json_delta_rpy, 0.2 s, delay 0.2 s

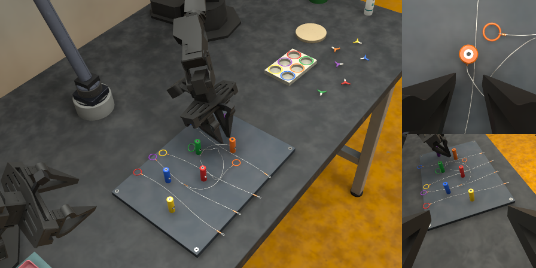R 306 -329 193, 30 76 -58, 91 -40 -6, 66. L 372 29 35, 32 -6 -95, -15 -99 1, 23. Camera 759 -598 819, -40 56 -72, 85 52 -7

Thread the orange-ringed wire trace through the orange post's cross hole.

{"left": {"position": {"x": 0.2, "y": 0.3, "z": 0.0}}}
